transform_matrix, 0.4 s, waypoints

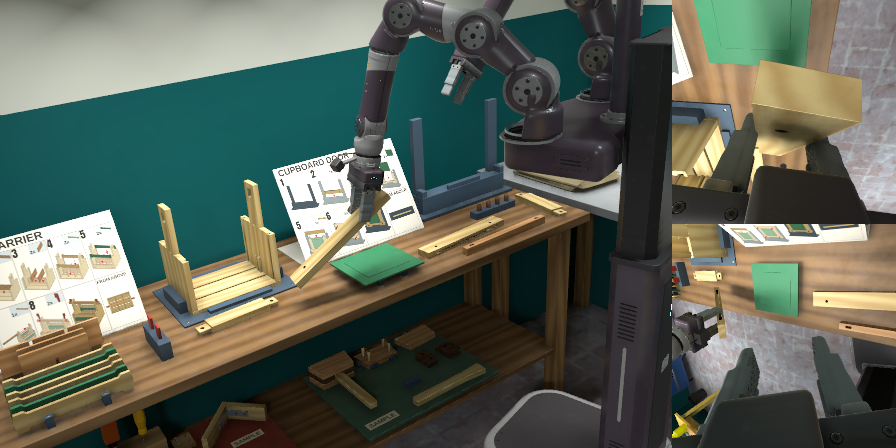R 433 -69 426, 17 55 -82, -5 -83 -56, 50. L 440 343 217, 12 15 -98, -91 41 -5, 45. Base. Camera -607 1481 832, 65 -65 -38, -73 -68 -9
right matrix: 0.984 -0.051 0.173 0.433 -0.139 -0.826 0.546 -0.069 0.116 -0.561 -0.820 0.426; gripper: 0.050
left matrix: -0.393 -0.912 0.120 0.440 -0.900 0.408 0.154 0.343 -0.190 -0.047 -0.981 0.217; gripper: 0.045
base: 0.000 0.000 0.000

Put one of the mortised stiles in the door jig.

right matrix: 0.966 -0.029 0.257 0.487 -0.211 -0.662 0.719 0.022 0.149 -0.749 -0.645 0.411
left matrix: -0.569 -0.685 0.455 0.427 -0.792 0.606 -0.078 0.219 -0.222 -0.405 -0.887 0.298; gripper: 0.034
